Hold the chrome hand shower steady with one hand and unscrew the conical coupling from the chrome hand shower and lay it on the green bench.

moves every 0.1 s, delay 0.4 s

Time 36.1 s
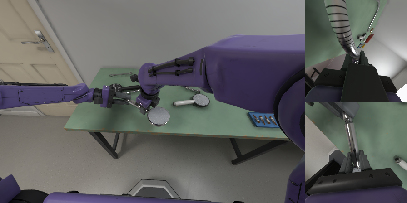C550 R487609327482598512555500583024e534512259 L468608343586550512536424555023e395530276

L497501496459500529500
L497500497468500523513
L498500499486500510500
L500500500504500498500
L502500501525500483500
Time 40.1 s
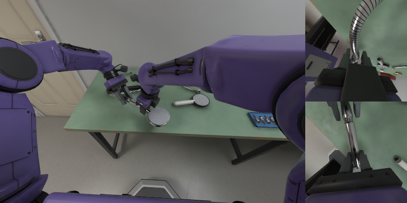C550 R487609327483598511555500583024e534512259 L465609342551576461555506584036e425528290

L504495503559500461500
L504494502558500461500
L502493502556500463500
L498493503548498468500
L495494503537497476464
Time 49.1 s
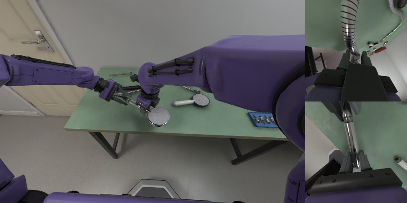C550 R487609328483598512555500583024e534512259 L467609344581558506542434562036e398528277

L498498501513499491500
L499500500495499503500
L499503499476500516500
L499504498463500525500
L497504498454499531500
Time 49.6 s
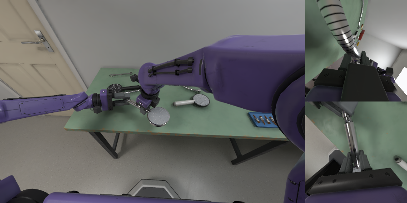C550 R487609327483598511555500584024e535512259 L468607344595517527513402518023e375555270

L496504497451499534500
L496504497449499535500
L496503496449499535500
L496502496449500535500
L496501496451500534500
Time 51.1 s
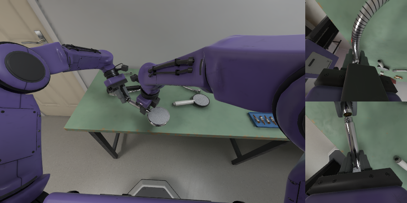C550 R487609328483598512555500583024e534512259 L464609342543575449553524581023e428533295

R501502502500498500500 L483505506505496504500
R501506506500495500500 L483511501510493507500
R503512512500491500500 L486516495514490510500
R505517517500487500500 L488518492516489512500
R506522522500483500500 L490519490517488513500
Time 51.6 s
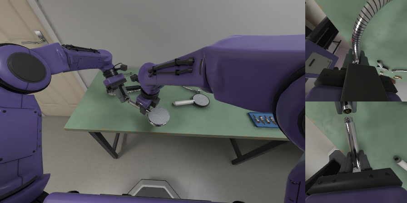C550 R487609328482598512555500584024e534512259 L461610344543576451552524582023e427533295

R506525524500481500500 L490519490518488513500e521469470
R506527525500481500500 L489520489518488513500
R506528523500482500500 L489521490517488512500
R505529517501487500500 L491524492513491510500
R503529510501492500500 L494527495508494506500
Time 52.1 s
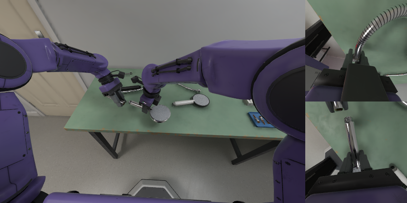C550 R489616334481598508539500592024e537517270 L456617341536589474536512592023e430522285

R502524505 L497524497
R500517502 L499518499
R500509500 L500510500
hold
hold
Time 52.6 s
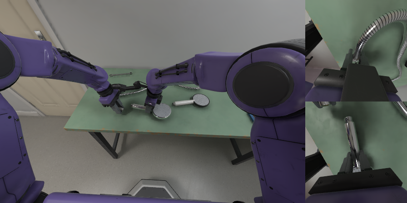C550 R491627341479598505522500598024e538525280 L453627338527596493525500597023e436517280

hold
hold
hold
R500500500500500500512 L500500499500500500513
hold
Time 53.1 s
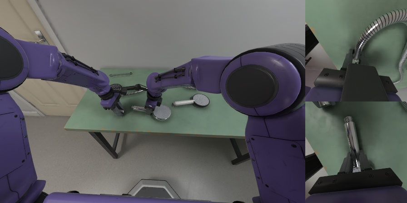C550 R491630341480598505522500598024e538527281 L453630338527596493524500597023e437518282

hold
hold
R500500500500500500506 L500499500500500500506
R501495500e506498501 L499495501
R503489499500500500512e508495498 L497488501500500500512
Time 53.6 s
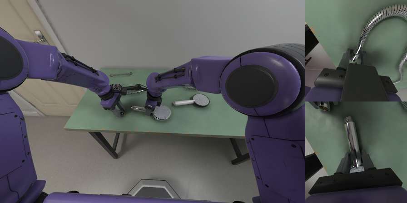C550 R491630341480598505522500598036e538527281 L453630338527596493524500597036e437518282

R506475498e511487492 L493475501
R509461495500500500517 L488461499500500500517
R513449489 L483450494
R516444482500500500516 L480445487500500500516
R518443477 L478444481
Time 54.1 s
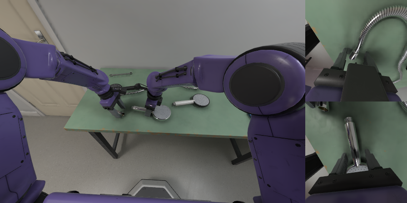C550 R491627341480598505522500598054e540525280 L452627338527596493524500597054e436517280

R519444475499500500507 L478444479500500500507
R517451478 L480451481
R514461482 L485462484
R509476489 L490476490
R505488495
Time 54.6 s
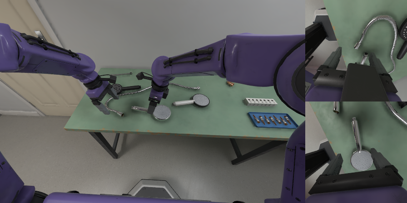C550 R498606335479598506522499598094e547513268 L445606334527596494524499597094e433508266

hold
R501499500
hold
hold
hold
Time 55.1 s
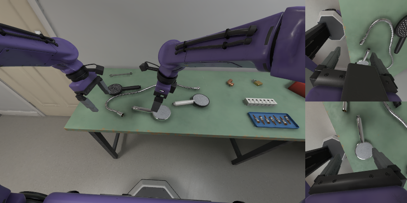C550 R501596330479598505522500598094e551509261 L441595330527596494524499597094e431505258

hold
hold
hold
hold
hold
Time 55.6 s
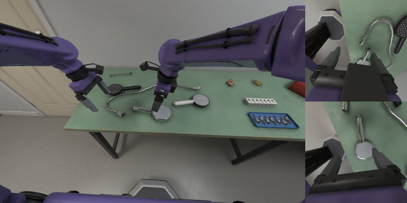C550 R501595330480598505522500598094e552509261 L441595330527596494524500597094e431505258

hold
hold
hold
hold
hold
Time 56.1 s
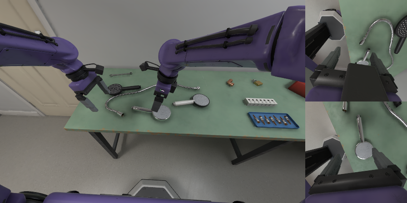C550 R501595330480598504522500598094e552509261 L441595330527596494524500597094e431505258

done
